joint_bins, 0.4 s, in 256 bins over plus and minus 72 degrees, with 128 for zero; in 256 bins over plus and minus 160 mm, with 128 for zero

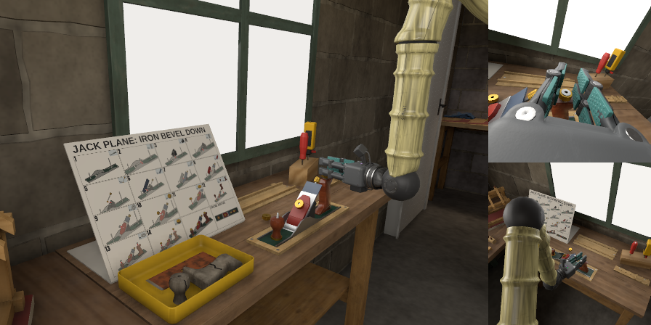R joints 126 1 0 128 -136 -88 1, 699 -390 153, 70 -71 -5, -71 -70 0, 23. Torso joints 682. Base. Camera 773 658 426, 17 -95 -26, -98 -18 3

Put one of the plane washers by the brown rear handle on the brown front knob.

128 128 128 128 128 128 128 21 128 128 128 128
